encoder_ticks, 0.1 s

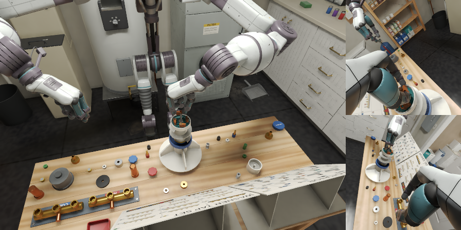R joints 55 81 -51 116 101 -56 -30, 528 -354 334, 0 1 -100, 53 85 1, 16, tips 21 33 153, 23 84 155, 9 54 92. L joints 65 40 -64 110 91 -71 -39, 534 6 280, 1 -3 -100, 17 98 -2, 7, tips 22 -39 153, 24 -78 154, 9 -55 79. Torso joints 565. Camera 1079 -138 835, -68 15 -72, 23 97 -2
2672,2970,1464,3373,3201,1412,1702,16,21,33,153,23,84,155,9,54,92,2793,2502,1319,3304,3087,1245,1603,7,22,-39,153,24,-78,154,9,-55,79,565

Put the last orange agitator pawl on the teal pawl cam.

2672,2970,1464,3373,3201,1412,1702,16,21,32,153,23,83,155,9,54,93,2789,2502,1317,3303,3081,1249,1601,0,24,-53,149,26,-65,150,9,-55,79,565
